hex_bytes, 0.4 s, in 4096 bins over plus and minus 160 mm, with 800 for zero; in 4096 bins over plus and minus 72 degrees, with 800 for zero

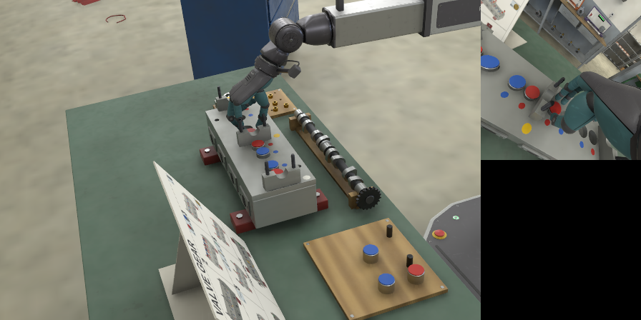R -61 733 1261, -1 100 -2, -96 -2 -29, 27, tips 15 26 122, 24 69 123, 6 68 123, -8 28 65, -18 31 56. Base. Camera 850, -6 55 83, 99 12 0

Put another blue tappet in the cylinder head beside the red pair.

84B8015738008008008F18017B87FC7FA85280080084D7FE7FE8198827F67FE888800800800
